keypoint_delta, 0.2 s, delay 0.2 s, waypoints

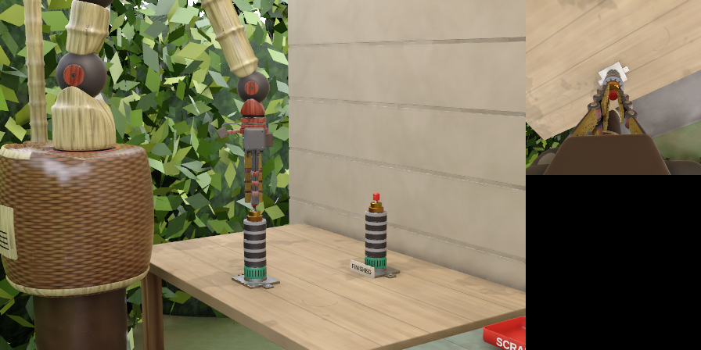R -26 353 1936, 0 100 0, 12 0 -99, 16. Base. Camera 581, 0 15 99, 100 1 0

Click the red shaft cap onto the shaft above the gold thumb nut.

R498514501501500492499500504 B500500500
